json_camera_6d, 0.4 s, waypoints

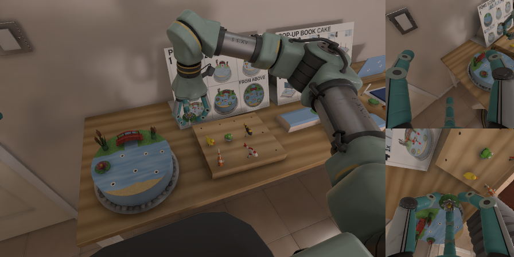R -10 -37 580, -1 68 73, 31 69 -65, 39, tips 0 -28 146, 23 13 146, -24 14 146. L -419 -7 341, 19 -30 93, 96 -15 -24, 142, tips 0 82 147, 71 -41 147, -71 -41 147. Base. Head -19 46. Camera 551, 0 -69 -72
{"right": {"position": [-0.010, -0.037, 0.580], "rotation": [0.949, -0.226, 0.219, 0.315, 0.693, -0.648], "gripper": 0.039, "thumb": [0.000, -0.028, 0.146], "index": [0.023, 0.013, 0.146], "middle": [-0.024, 0.014, 0.146]}, "left": {"position": [-0.419, -0.007, 0.341], "rotation": [-0.212, -0.941, -0.262, 0.959, -0.149, -0.242], "gripper": 0.142, "thumb": [0.000, 0.082, 0.147], "index": [0.071, -0.041, 0.147], "middle": [-0.071, -0.041, 0.147]}, "base": [0.000, 0.000, 0.000], "head": [-0.327, 0.804]}

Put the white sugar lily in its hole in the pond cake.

{"right": {"position": [-0.094, 0.058, 0.481], "rotation": [0.949, -0.225, 0.220, 0.314, 0.690, -0.652], "gripper": 0.024, "thumb": [0.000, -0.027, 0.146], "index": [0.021, 0.012, 0.146], "middle": [-0.022, 0.012, 0.146]}, "left": {"position": [-0.419, -0.007, 0.341], "rotation": [-0.212, -0.941, -0.263, 0.959, -0.148, -0.241], "gripper": 0.142, "thumb": [0.000, 0.082, 0.147], "index": [0.071, -0.041, 0.147], "middle": [-0.071, -0.041, 0.147]}, "base": [0.000, 0.000, 0.000], "head": [-0.327, 0.804]}
